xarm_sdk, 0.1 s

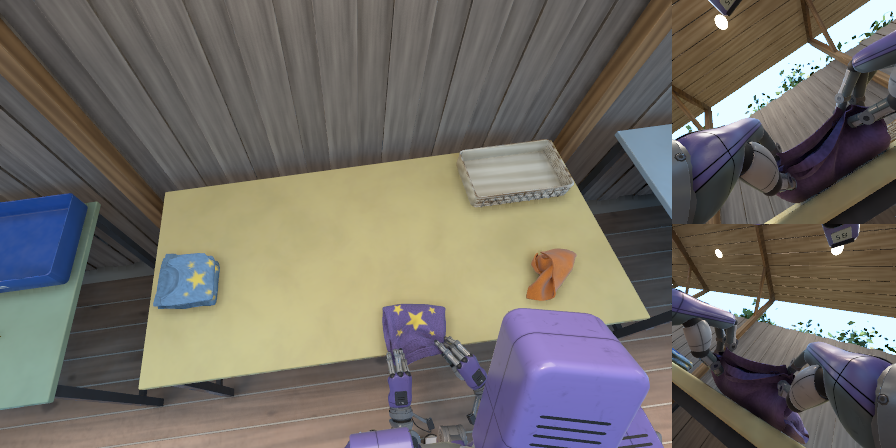R 335 -53 816, 79 52 -34, 29 19 94, 0, tips 22 59 115, 20 82 129, 3 46 124, -12 68 122. L 334 75 822, 94 -5 -34, -34 2 -94, 3, tips 16 -34 126, 21 -52 126, 6 -52 126, -13 -47 122. Base. Camera 169 216 1943, 49 -1 -87, -11 -99 -6
right.set_servo_cartesian([334.9, -53.3, 816.0, 110.0, 0.0, 123.3])
right.set_gripper_position(0)
right.move_thumb(22.1, 59.4, 115.2)
right.move_index(20.2, 82.4, 128.6)
right.move_middle(2.6, 45.7, 124.5)
right.move_ring(-12.3, 67.8, 121.8)
left.set_servo_cartesian([334.5, 75.4, 821.9, -110.0, -0.1, -93.2])
left.set_gripper_position(27)
left.move_thumb(15.8, -33.8, 125.8)
left.move_index(21.4, -51.9, 126.1)
left.move_middle(5.6, -51.9, 126.5)
left.move_ring(-12.7, -47.4, 122.0)
base.move(0.0, 0.0, 0.0)

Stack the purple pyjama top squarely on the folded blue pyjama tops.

right.set_servo_cartesian([337.4, -55.1, 823.4, 112.0, -0.2, 123.3])
right.move_thumb(18.8, 66.1, 110.5)
right.move_index(20.2, 79.6, 128.7)
right.move_middle(5.4, 36.6, 119.2)
left.set_servo_cartesian([337.3, 76.5, 836.6, -111.4, 0.0, -93.2])
left.set_gripper_position(0)
left.move_thumb(20.0, -73.5, 107.0)
left.move_index(18.5, -28.0, 114.8)
left.move_middle(4.7, -39.3, 119.4)
left.move_ring(-12.6, -47.3, 122.0)
